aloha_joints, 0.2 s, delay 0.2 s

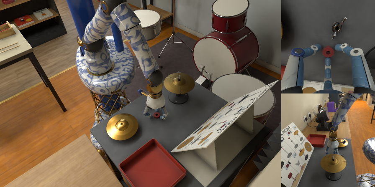R joints -29 37 -3 114 4 30 -70, 436 191 16, 0 0 -100, -6 100 0, 43, tips 0 -30 147, 25 15 147, -26 15 147. Torso joints 504. Base. Camera 1015 -16 824, -67 16 -72, 33 94 -9
[-0.511, 0.645, -0.051, 1.981, 0.067, 0.520, -1.220, 0.30, 0.000, -0.030, 0.147, 0.025, 0.015, 0.147, -0.026, 0.015, 0.147, 0.504, 0.000, 0.000, 0.000]

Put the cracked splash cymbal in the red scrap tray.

[-0.515, 0.558, -0.055, 1.983, 0.055, 0.606, -1.209, 0.31, 0.000, -0.029, 0.146, 0.025, 0.015, 0.147, -0.027, 0.015, 0.147, 0.504, 0.000, 0.000, 0.000]
